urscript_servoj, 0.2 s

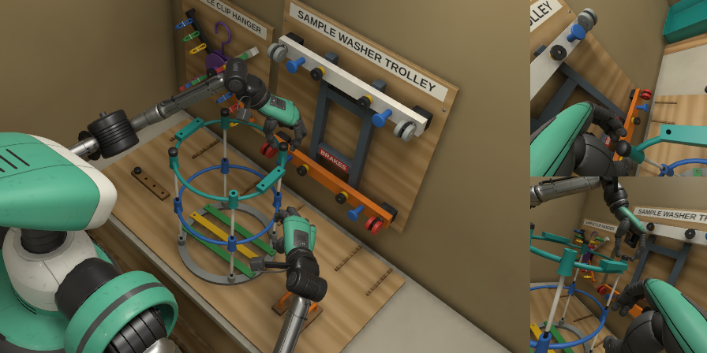R joints 3 47 8 123 89 -54 -11, 447 -184 1136, 23 58 -78, 73 43 53, 36, tips 15 22 124, 24 72 125, 7 72 125, -10 40 66, -21 39 59. L joints 81 5 -45 66 58 -82 -1, 592 -59 1229, 5 -6 -100, -68 73 -7, 28, tips 15 -25 124, 24 -68 126, 6 -68 126, -10 -42 58, -22 -41 53. Torso joints 359. Base. Camera -187 -659 2204, 51 43 -75, 69 -73 6
servoj([0.0457, 0.8131, 0.1476, 2.1539, 1.5447, -0.9406, -0.1860]) # right
rq_move(161) # right
set_thumb([0.015, 0.022, 0.124]) # right
set_index([0.024, 0.072, 0.125]) # right
set_middle([0.007, 0.072, 0.125]) # right
set_ring([-0.010, 0.040, 0.066]) # right
set_little([-0.021, 0.039, 0.059]) # right
servoj([1.4131, 0.0874, -0.7818, 1.1480, 1.0154, -1.4341, -0.0105]) # left
rq_move(180) # left
set_thumb([0.015, -0.025, 0.124]) # left
set_index([0.024, -0.068, 0.126]) # left
set_middle([0.006, -0.068, 0.126]) # left
set_ring([-0.010, -0.042, 0.058]) # left
set_little([-0.022, -0.041, 0.053]) # left
set_torso([0.359])
set_base([0.000, 0.000, 0.0000])

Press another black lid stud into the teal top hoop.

set_little([-0.021, 0.039, 0.058]) # right
rq_move(175) # left
set_thumb([0.015, -0.023, 0.124]) # left
set_index([0.024, -0.069, 0.126]) # left
set_middle([0.006, -0.069, 0.125]) # left
set_ring([-0.010, -0.040, 0.063]) # left
set_little([-0.021, -0.041, 0.057]) # left
